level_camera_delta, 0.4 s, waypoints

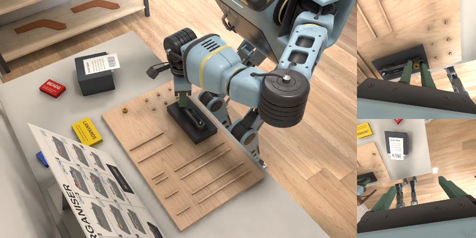R -233 521 1019, 0 100 0, -55 0 84, 110. L -9 788 715, 0 100 0, -3 0 100, 23. Base. Camera 860, -2 78 63, 100 3 0

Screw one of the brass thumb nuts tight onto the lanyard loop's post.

R500499500 L499499500499392501500 B500500500
